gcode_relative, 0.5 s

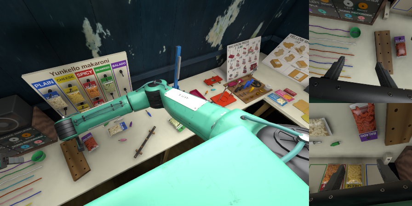R 594 178 135, 55 1 -84, -17 98 -10, 75. L 472 419 233, 34 0 -94, 0 -100 0, 73. Base. Camera 136 -17 748, 57 -28 -77, -43 -90 1

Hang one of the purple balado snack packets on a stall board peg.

T1 G91 G1 X-18.9 Y7.5 Z-43.5 A-1.5 B19.7 C2.8 S75.4
